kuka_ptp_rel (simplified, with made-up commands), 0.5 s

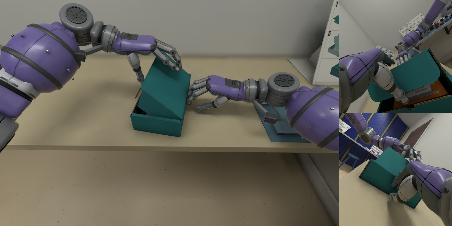R joints 84 47 -54 86 137 -49 -80, 567 -79 796, 14 64 -75, 16 73 66, 19, tips 15 29 124, 21 64 126, 4 62 125, -12 65 121. L joints 102 28 -48 69 115 -75 -62, 602 28 877, -1 -47 -88, 2 88 -47, 96, tips 16 10 124, 21 -103 125, 4 -106 126, -13 -107 122. Torso joints 262. Base. Head 0 47. Camera 208 0 1143, 68 0 -73, 0 -100 0

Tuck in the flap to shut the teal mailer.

R: GRIP(23.1)
R: SET_middle({middle_x 0.1, middle_y 1.0, middle_z 0.4})
L: PTP_REL {A1 -0.77, A2 -0.26, A3 0.41, A4 0.23, A5 0.35, A6 0.55, A7 -0.17}
L: GRIP(94.4)
L: SET_thumb({thumb_x -0.3, thumb_y 0.9, thumb_z -1.2})
